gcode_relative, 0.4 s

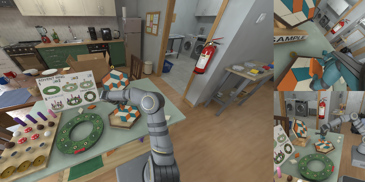R 526 45 883, 3 0 -100, 25 -97 1, 21, tips 14 16 91, 14 61 92, 6 37 55. Base. Camera 19 126 1450, 72 -29 -63, -38 -93 0

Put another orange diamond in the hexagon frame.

G91 G1 X-8.1 Y69.0 Z-21.4 A0.5 B-0.3 C-10.7 S6.1
